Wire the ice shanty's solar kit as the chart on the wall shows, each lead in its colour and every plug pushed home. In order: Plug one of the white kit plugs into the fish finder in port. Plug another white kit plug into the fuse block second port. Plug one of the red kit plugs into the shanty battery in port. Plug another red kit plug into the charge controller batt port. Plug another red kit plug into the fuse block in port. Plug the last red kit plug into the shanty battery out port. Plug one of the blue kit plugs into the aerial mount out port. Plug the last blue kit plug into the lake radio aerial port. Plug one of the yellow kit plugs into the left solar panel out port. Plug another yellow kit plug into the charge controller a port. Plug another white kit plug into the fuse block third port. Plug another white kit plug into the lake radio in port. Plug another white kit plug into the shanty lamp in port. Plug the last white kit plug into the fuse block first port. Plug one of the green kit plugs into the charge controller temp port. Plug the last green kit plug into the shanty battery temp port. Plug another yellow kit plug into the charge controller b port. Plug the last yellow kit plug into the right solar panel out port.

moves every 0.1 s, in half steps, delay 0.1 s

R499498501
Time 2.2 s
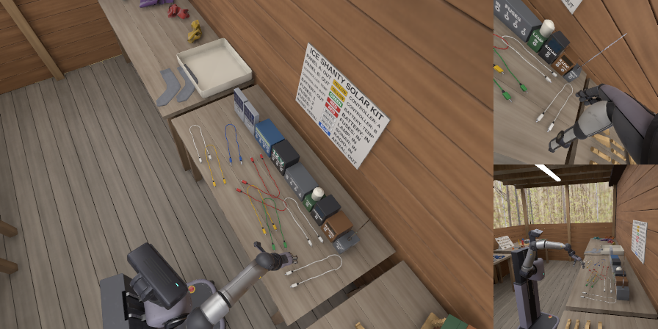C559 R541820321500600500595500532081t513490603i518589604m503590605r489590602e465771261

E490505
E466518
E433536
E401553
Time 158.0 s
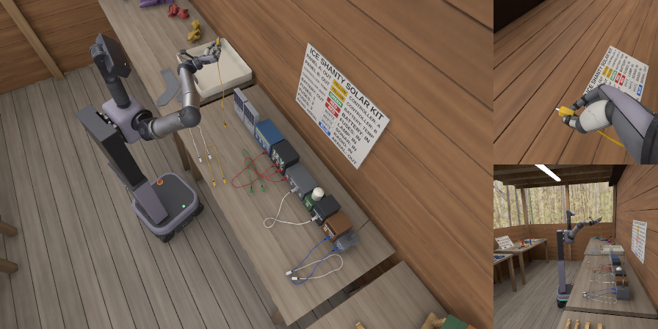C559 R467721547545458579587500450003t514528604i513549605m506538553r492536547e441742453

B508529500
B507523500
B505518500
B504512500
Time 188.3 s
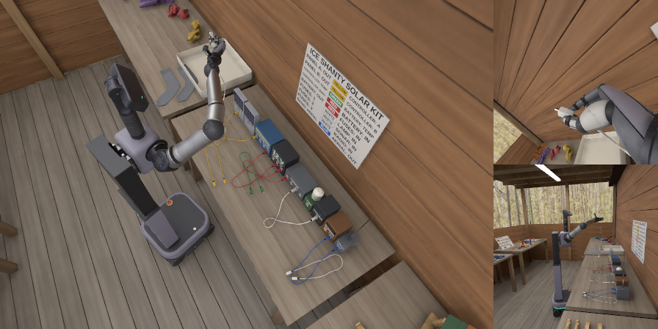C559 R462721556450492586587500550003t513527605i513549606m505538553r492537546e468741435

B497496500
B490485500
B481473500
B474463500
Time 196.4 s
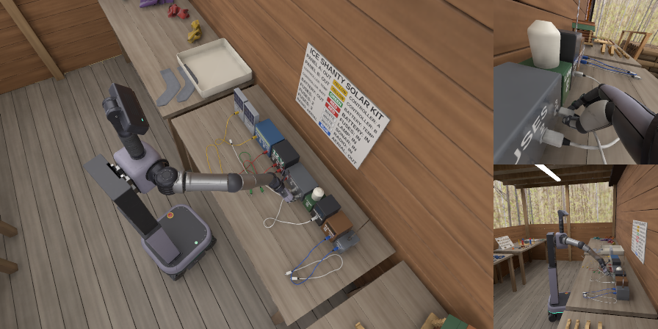C559 R572872419561576522535500406003t513528605i516548606m505538553r492537546e487793401

R515498515t507524490i501474487
R515498515t509526488i504473485
R514500512t510528486i506472485
R512500511t510528487
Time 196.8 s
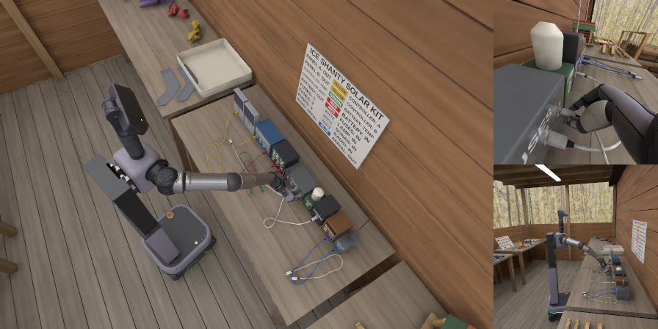C559 R573871420561576522535500406002t511528604i513548606m505538553r492537546e486795403

hold
hold
R509498509
hold
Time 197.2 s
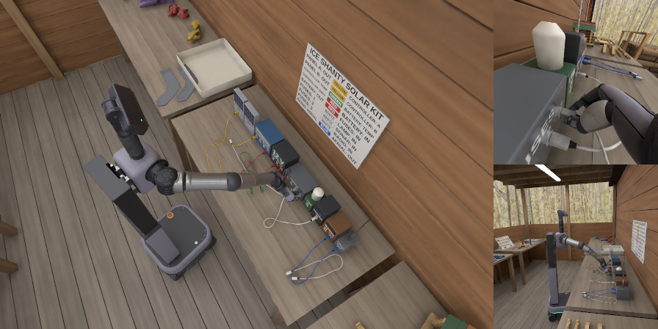C559 R574872420560577522535500406002t510529604i513549606m505538553r492537546e486796403

hold
R510498507
hold
R510500507t512527487
hold
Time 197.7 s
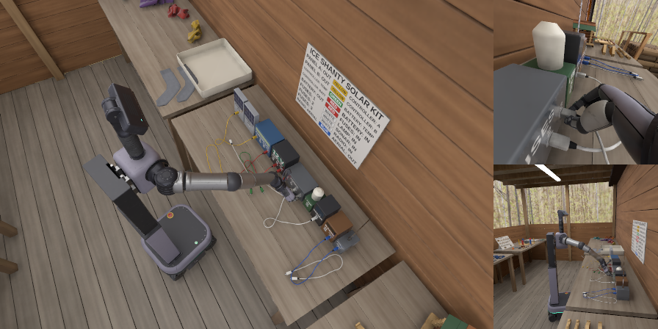C559 R574872420560577522535500406002t510529604i513549606m505538553r492537546e486796403

R504500505
R499498502
R496498500
R495498497t509521491i504479490
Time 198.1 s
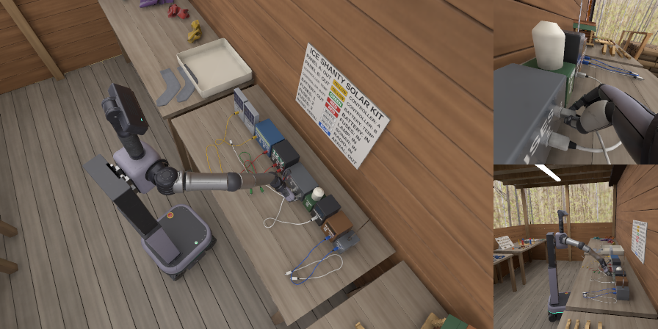C559 R573872420560576523535500406002t511529604i513549606m505538553r492537546e486795402

Rt503508498i501492498
Rt499500500i500501500
Rt499498500i500502500
Rt499497499i499503499
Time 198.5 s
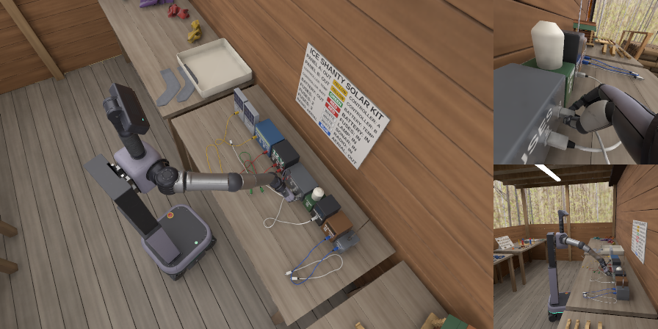C559 R573872420561576523535500406004t511527605i513550606m505538553r492537546e487794402

Rt500496499i499504499
Rt501494500i499507500m500499504r500499504
Rt502496501i500505500r500497505
Rt502499501m500499507r500498506
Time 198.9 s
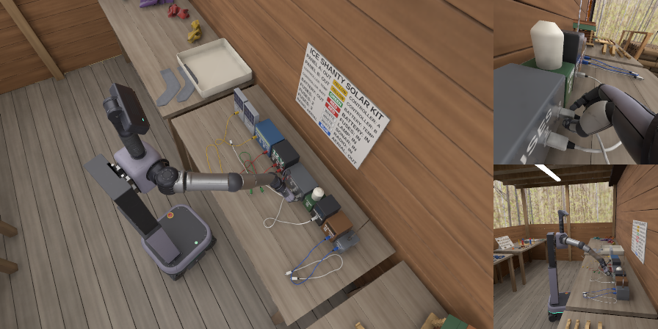C559 R573872419561576523535500406012t511522604i512556606m505537555r492536548e487794402

Rr500499505
Rm500501503r500500504
Ri500499500m500500502
R497496501m500500502
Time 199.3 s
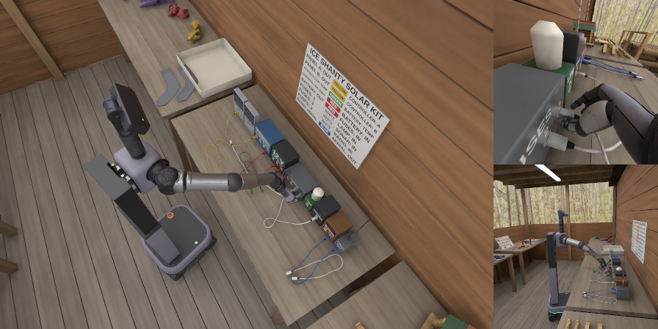C559 R573872419561576523535500406012t513522605i513557606m505536561r492534555e487794402

Rm500500502
R494492499t500498500i500501500
R483472493
R467450489501498498500
R439442508503488490500
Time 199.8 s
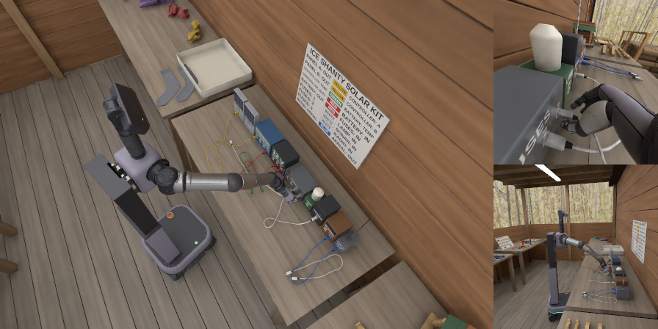C559 R572870419561576523535500406014t512520605i513558606m505537562r492534555e487793400

R411450539508474481500e499444422
R390470575515460472500e496470435
R380486601520450467500
R376496617525444466500
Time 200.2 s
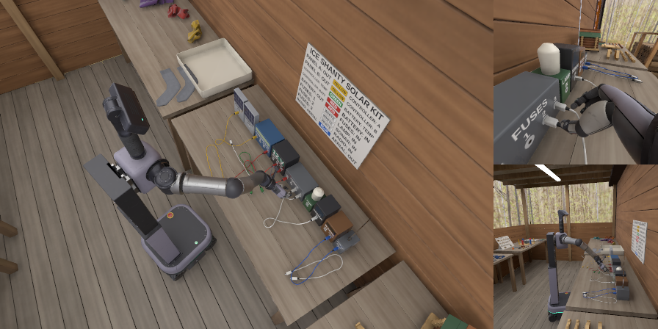C559 R557863428564567538551499414015t512520605i513558606m505537562r492534555e487783388

R375500624528438469500
R374502625528432474500
R375504624526428480500
R377502625520426488500
